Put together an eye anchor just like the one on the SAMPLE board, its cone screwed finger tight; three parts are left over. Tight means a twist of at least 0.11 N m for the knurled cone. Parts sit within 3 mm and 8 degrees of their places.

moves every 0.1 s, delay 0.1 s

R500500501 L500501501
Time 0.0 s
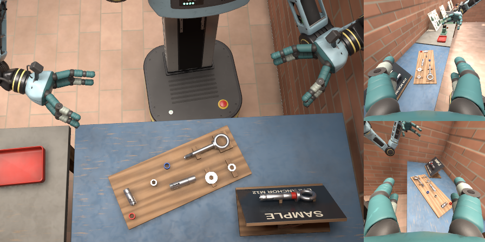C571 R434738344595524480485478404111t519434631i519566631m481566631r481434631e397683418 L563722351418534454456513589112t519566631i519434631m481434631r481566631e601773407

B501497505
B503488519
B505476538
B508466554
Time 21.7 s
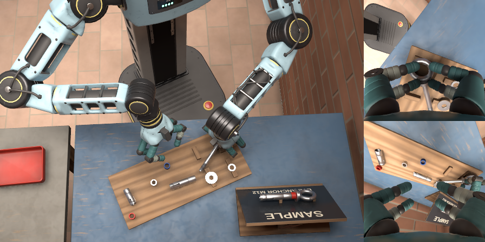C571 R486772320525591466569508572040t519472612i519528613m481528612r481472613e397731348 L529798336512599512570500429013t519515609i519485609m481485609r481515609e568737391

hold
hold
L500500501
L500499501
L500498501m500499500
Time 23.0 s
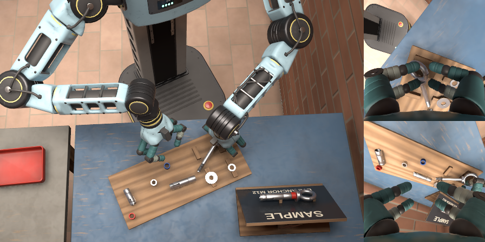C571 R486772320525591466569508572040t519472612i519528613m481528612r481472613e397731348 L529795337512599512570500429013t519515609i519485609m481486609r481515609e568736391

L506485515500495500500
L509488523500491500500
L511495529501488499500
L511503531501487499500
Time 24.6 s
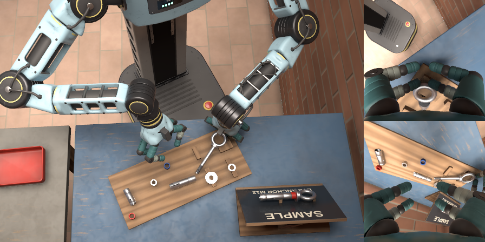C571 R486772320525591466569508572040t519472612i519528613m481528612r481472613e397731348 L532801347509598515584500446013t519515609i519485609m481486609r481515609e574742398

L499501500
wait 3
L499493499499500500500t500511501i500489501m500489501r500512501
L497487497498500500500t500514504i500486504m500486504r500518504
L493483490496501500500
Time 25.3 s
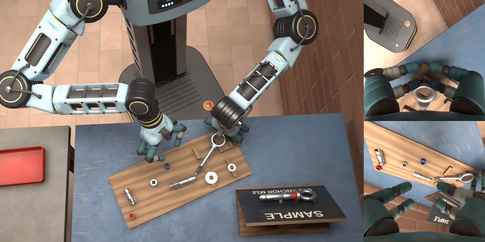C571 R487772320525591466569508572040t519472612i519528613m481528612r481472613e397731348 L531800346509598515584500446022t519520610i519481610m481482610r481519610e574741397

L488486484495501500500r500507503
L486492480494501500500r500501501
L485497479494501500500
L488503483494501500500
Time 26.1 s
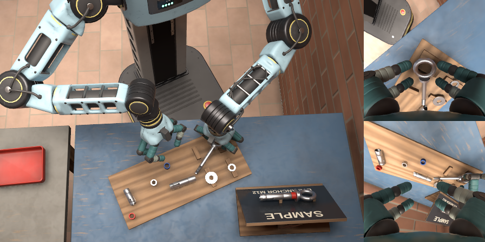C571 R486772320525591466569508572040t519472612i519528613m481528612r481472613e397731348 L525797336510599505583495445041t519529613i519472613m481472613r481529613e568739393

hold
hold
hold
L500505501500501500500
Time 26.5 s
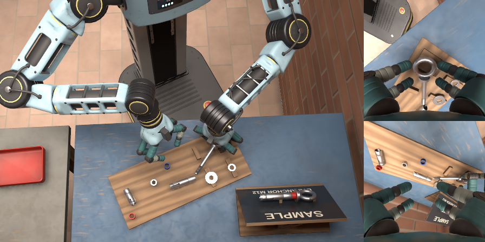C571 R486772320525591466569508572040t519472612i519528613m481528612r481472613e397731348 L524797336510599504583494445041t519529613i519472613m481472613r481529613e568739393

L501509501
L501512501499502499500
L501513501499502499500
L501512501
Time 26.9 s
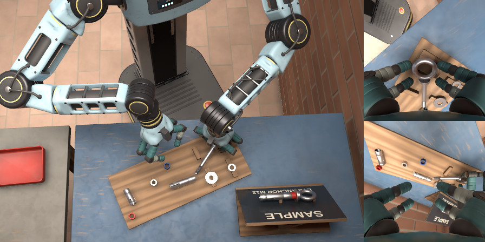C571 R486772320525591466569508572040t519472612i519528613m481528612r481472613e397731348 L525800336510599504583494444041t519529613i519472613m481472613r481529613e567740393

L501510501
hold
L500505501
hold
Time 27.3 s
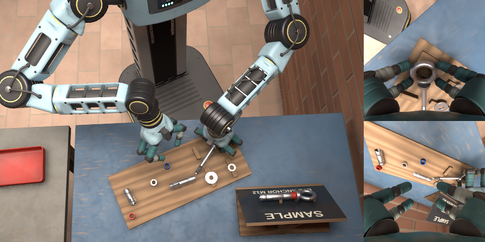C571 R487772320525591466569508572040t519472612i519528613m481528612r481472613e397731348 L525802336511599503582493443041t519529613i519471613m481472613r481528612e567741394

hold
Lt500497497i500503497m500502497r500497498
hold
Li500499500m500502497r500497498
Lt500499500i500501500m500501500r500499500
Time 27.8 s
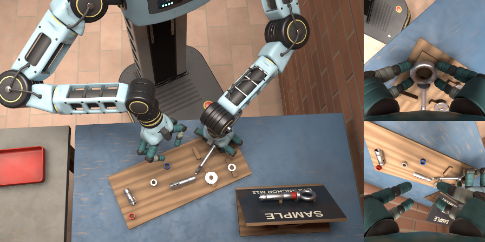C571 R487772320525591466569508572040t519472612i519528613m481528612r481472613e397731348 L525803336511599503582492443037t519526610i519473611m481473611r481525610e567741394

Lt500495498i500508497m500508497r500493497
Lt500490495i500517491m500515493r500486493
Lt500487492i500521487m500520488r500481489
Lm500518489
Lm500517490r500484491
Lt500489494
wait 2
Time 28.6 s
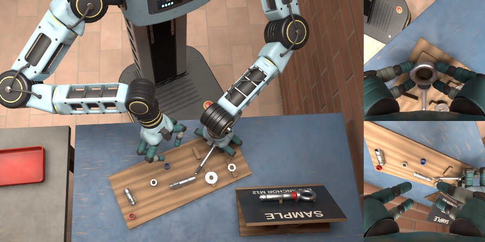C571 R486772320525591466569508572040t519472612i519528613m481528612r481472613e397731348 L525803336511599503582493443032t519524609i519475610m481477610r481522608e567741394

L501493502
L502484502
L507471503497502504500t500490495i500517490m500514492r500486493
L512462504493505508500t500492497i500513493m500511494r500491496
L518460506486509515500i500514493
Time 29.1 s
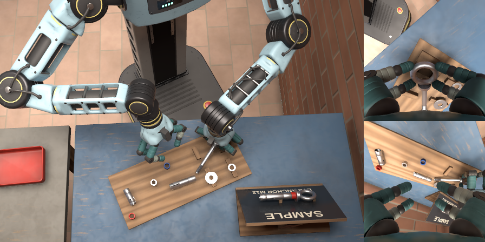C571 R486772320525591466569508572040t519472612i519528613m481528612r481472613e397731348 L526797336509600502582494442032t519524609i519476610m481477610r481521608e572739395

L521462507480512520500t500490495i500516491m500514492r500488494e558498540
L523468507476514524500t500488494i500517490m500515491r500486492
L522472507474514525500t500488493i500518489m500516490r500485491
L521477507472514524500
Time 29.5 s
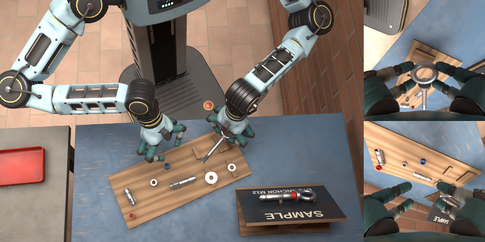C571 R487772320525591466569508572040t519472612i519528613m481528612r481472613e397731348 L532785338486597480574497433033t519525610i519476610m481478610r481521609e591740410

L520480507471514523500r500486491
L518483507471513522500
L517485506471512520500
L516488505473509518500
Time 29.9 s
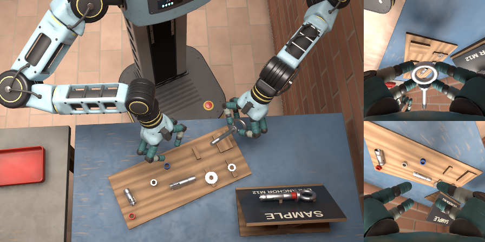C571 R487772320525591466569508572040t519472612i519528613m481528612r481472613e397731348 L537778339457579457563493423032t519525609i519476610m481478610r481521609e601740430

L514490504475507516500
L512492504478506513500
L510494503481505511500
L508495502485503509500
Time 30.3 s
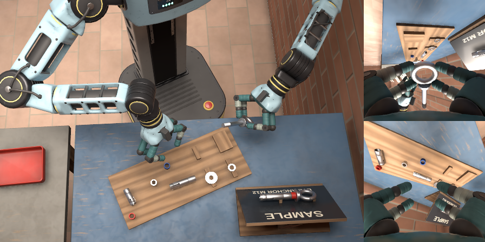C571 R487772320525591466569508572040t519472612i519528613m481528612r481472613e397731348 L541774340440556443558482421032t519525609i519476610m481478610r481521609e604740443

L507497502489502507500
L504498502493501504500
L502499501
hold
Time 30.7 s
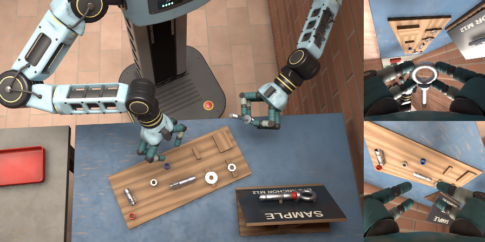C571 R487772320525591466569508572040t519472612i519528613m481528612r481472613e397731348 L543773340435545439558477422032t519525609i519476610m481478610r481521609e603741447

hold
hold
R514508494503500502500
R529515487507500505500
R546524479511500508500
